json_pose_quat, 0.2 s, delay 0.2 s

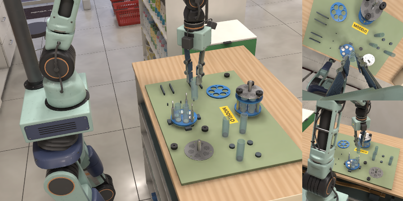R 466 -38 210, 0 -1 -100, 66 -75 1, 24. Base. Camera 148 -1032 832, 13 82 -56, 98 -20 -7
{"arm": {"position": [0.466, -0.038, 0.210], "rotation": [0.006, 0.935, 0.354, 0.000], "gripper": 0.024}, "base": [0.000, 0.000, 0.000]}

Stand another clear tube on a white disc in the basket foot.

{"arm": {"position": [0.458, -0.029, 0.194], "rotation": [0.000, 0.928, 0.372, -0.002], "gripper": 0.014}}
